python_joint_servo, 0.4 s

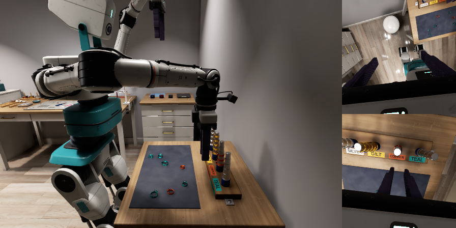R joints 102 34 -107 77 101 -82 36, 556 -224 94, 1 0 -100, 7 -100 0, 29. L joints 168 20 -130 70 155 -115 38, 340 180 514, 0 0 -100, 0 -100 0, 128. Torso joints 361. Base. Camera 511 -769 420, -12 94 -31, 99 12 -2
right.servo_j([1.773, 0.599, -1.870, 1.335, 1.769, -1.425, 0.624])
right.gripper.move(0.029)
left.servo_j([2.927, 0.355, -2.277, 1.221, 2.707, -2.011, 0.658])
left.gripper.move(0.128)
torso.move(0.361)
base.move(0.000, 0.000, 0.000)

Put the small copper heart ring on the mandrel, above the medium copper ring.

right.servo_j([1.790, 0.901, -1.940, 1.696, 1.679, -1.360, 0.823])
left.servo_j([2.928, 0.356, -2.277, 1.226, 2.706, -2.008, 0.659])
